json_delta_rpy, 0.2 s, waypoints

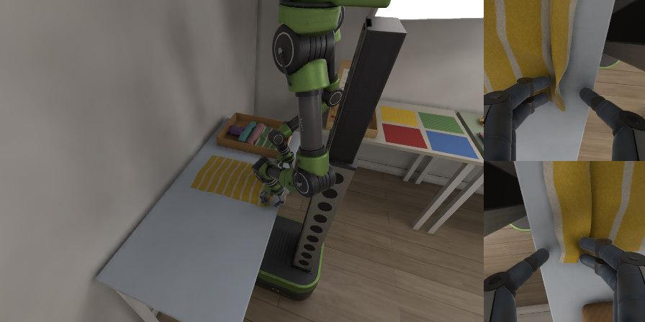R 128 -115 822, 5 0 -100, 100 0 5, 38, tips 0 -28 145, 12 27 146, -12 27 146. L 127 128 822, 5 0 -100, -100 -1 -5, 37, tips 0 28 145, 12 -27 147, -12 -26 147. Base. Camera -9 876 1760, 27 -70 -66, -93 -36 0

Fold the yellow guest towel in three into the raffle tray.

{"right": {"position": {"x": -0.8, "y": -0.3, "z": 9.8}, "rotation": {"roll": 0.0, "pitch": 0.1, "yaw": 0.0}, "thumb": {"thumb_x": 0.0, "thumb_y": 0.3, "thumb_z": 0.6}, "index": {"index_x": 0.0, "index_y": 0.4, "index_z": -0.2}}, "left": {"position": {"x": -0.8, "y": -0.2, "z": 9.8}, "grip": 0.30, "thumb": {"thumb_x": 0.0, "thumb_y": 0.4, "thumb_z": 0.2}, "index": {"index_x": 0.0, "index_y": 0.2, "index_z": -0.1}, "middle": {"middle_x": 0.0, "middle_y": -0.7, "middle_z": 0.4}}, "base": {"forward": 0.1, "left": 0.1, "turn_left": 0.0}}
